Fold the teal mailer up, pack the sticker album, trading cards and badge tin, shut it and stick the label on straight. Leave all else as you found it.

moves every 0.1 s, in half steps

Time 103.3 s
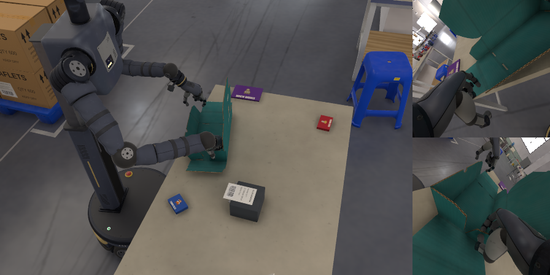C545 R488806526515599498511500599000t519536605i519550607m507546561r490543556l478542551e412740471 L465806612500600500401500514043t515493619i515414620m506457574r490460566l478461560e368763647

L504504493
L503502468e513504499
L506500446500498500500e521508488
L525496454e538510486
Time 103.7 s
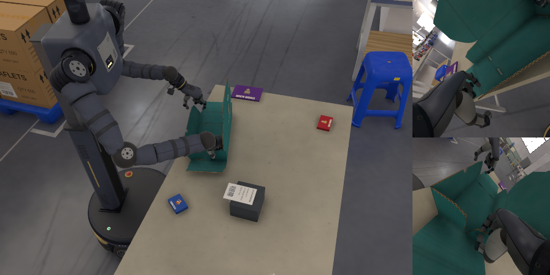C545 R488806526515599498511500599000t519536605i519550607m507546561r490543556l478542551e412740471 L465806606500600500401500513043t515493619i515414620m506457574r490460566l478461560e370764646

L547490474500498500500e555510492
L562488490e565508494
L569486493e571506502
L568488483e574504492
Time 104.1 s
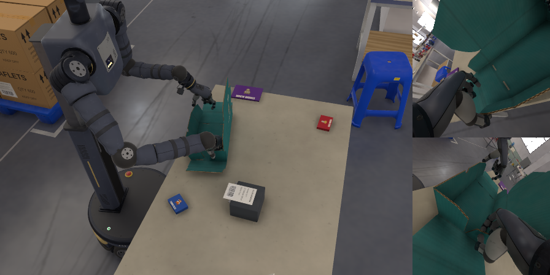C545 R488806526515599498511500599000t519536605i519550607m507546561r490543556l478542551e412740471 L479803602500600500401500512044t514494619i515414620m506457574r490460566l478461560e384765645

L563490467t501499500e567504478
L547494449499500504500e564500480
L529494437501500506500e566494491
L513500433503500507500e556494488
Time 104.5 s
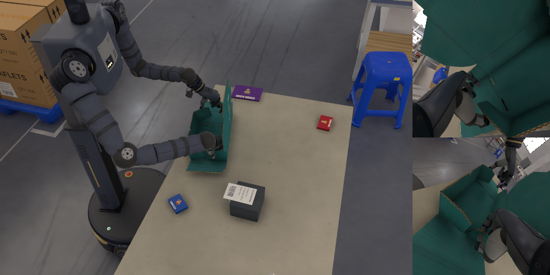C545 R488806526515599498511500599000t519536605i519550607m507546561r490543556l478542551e412740471 L486801593498600500401498512043t514493619i515414620m506457574r490460566l478461560e398765642

L499506432502500509500e543494481
L484514435500500510500t503500500e536494488
L475522439500500510500e530494495
L467530449502500511500e520496494
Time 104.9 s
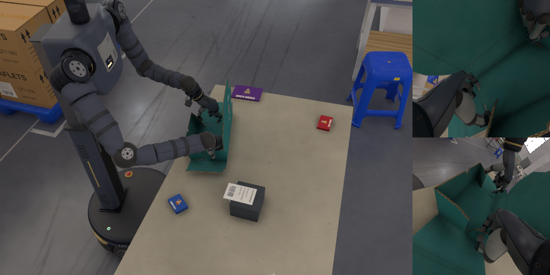C545 R488806526515599498511500599000t519536605i519550607m507546561r490543556l478542551e412740471 L482804578490600501401490513042t515492619i515414620m506457574r490460566l478461560e407764639

L468530462502500511500t502501500e506500491
L495508493500500502500e505498503
L528482523499500494500
L543472547498500491500
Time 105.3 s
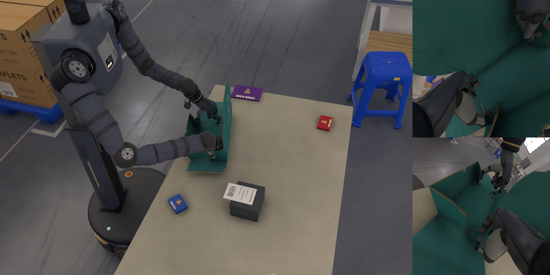C545 R488806526515599498511500599000t519536605i519550607m507546561r490543556l478542551e413740471 L482804578491600501401491513043t517493619i515414620m506457574r490460566l478461560e409763640

L538478556498500489500
L533490563498500483500t499500500
L530498564497500477500
L532508567497498470500
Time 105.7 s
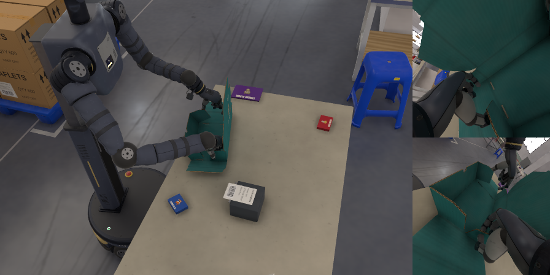C545 R488806526515599498511500599000t519536605i519550607m507546561r490543556l478542551e412740471 L490801592505600499401505512043t516493619i515414620m506457574r490460566l478461560e406761651

L536514568495498466500t499500500
L536518568496500464500
L537518564496500464500
L548516542497500470500
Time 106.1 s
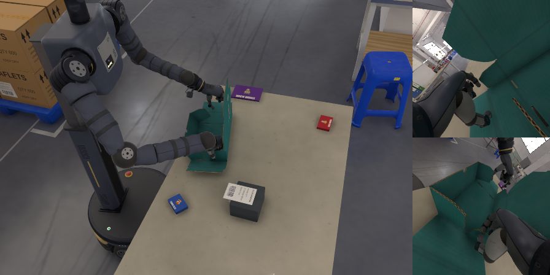C545 R488806526515599498511500599000t519536605i519550607m507546561r490543556l478542551e412740471 L497804605528596496405528511043t515493619i515414620m506457574r490460566l478461560e398760660

L558512515499500479500
L547504476e523508470
L517502451
L481502459502500509500
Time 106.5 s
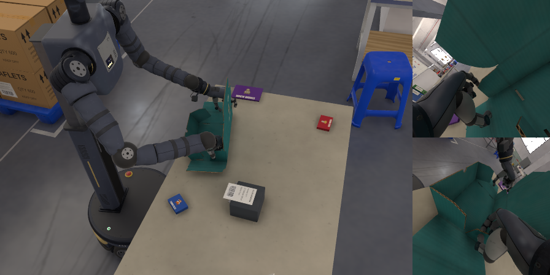C545 R488806526515599498511500599000t519536605i519550607m507546561r490543556l478542551e412740471 L505805602537593495408537511043t515493619i515414620m506457574r490460566l478461560e400761655

L453504481503500521500
L443506489503500530500
L442510483503500531500
L446512467503500531500i500501500
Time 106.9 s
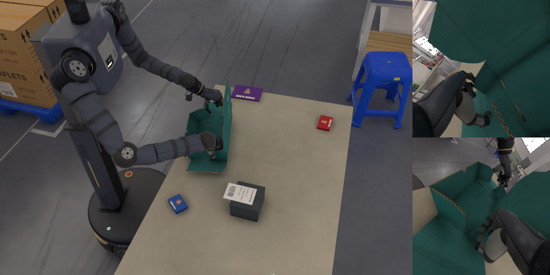C545 R488806526515599498511500599000t519536605i519550607m507546561r490543556l478542551e413740471 L492806598517599498402517512044t515493619i515412620m506457574r490460566l478461560e399761656

L453512454503500531500
L468508443504502526500e523508464
L480508436502502517500i500502500e522510456
L497506434501500506500e518510449
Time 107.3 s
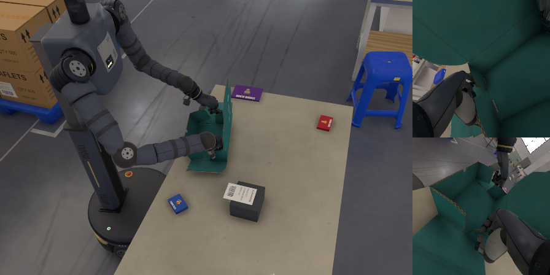C545 R488806526515599498511500599000t519536605i519550607m507546561r490543556l478542551e413740471 L485807588502600500401502511044t515493619i513413620m506457574r490460566l478461560e402763649

L508508428500502498500e517510444
L527506426500502490500i502502500e524506450
L536500443499500485500e529500464
L523484481502500502500i501500500
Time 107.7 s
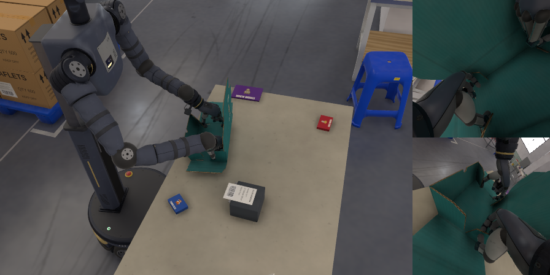C545 R488806526515599499511500599000t519536605i519550607m507546561r490543556l478542551e412740471 L489808574508600499401508512042t514493619i515415620m506457574r490460566l478461560e407764639

L505468515503500521500t501500500
L495460532503500531500i501498500
L490460533505500534500
R498524500 L488460532504500536500t501502500
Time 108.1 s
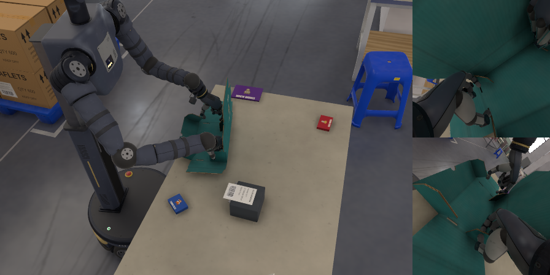C545 R488806525515599499512500599000t519536605i519550607m507546561r490543556l478542551e412740471 L486799580485599502402485512041t515491619i516414620m506457574r490460566l478461560e413762640

L488456532503500531500
L482442535501502513500t501503500i500499501
L474434533501502496500t500501500i499500500
L481456520499500494500
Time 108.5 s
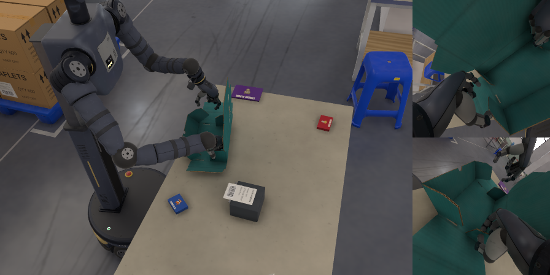C545 R488806526515599498511500599000t519536605i519550607m507546561r490543556l478542551e413740471 L481786587479598503403479512044t516494619i516413620m506457574r490460566l478461560e415760644

R495524497 Lt499499500
L505502497
hold
hold
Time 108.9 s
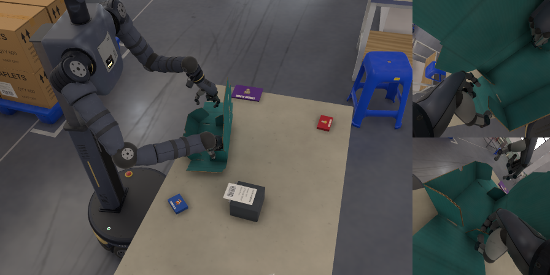C545 R488806526515599499511500599000t519536605i519550607m507546561r490543556l478542551e412740471 L481786588479598502403479512043t515493619i515413620m506457574r490460566l478461560e415760645

R497524497
L504504499
L507504497
hold
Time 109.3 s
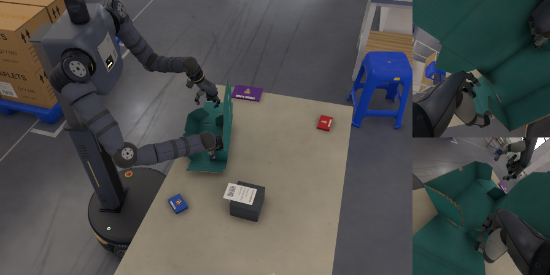C545 R488806526515599498511500599000t519536605i519550607m507546561r490543556l478542551e413740471 L481786587479598502403479512043t515493619i515413620m506457574r490460566l478461560e415760645

hold
hold
L514510511500514500500t500496494i500505493
L524518522500530500500t500495492
L527520527500536500500i500504492
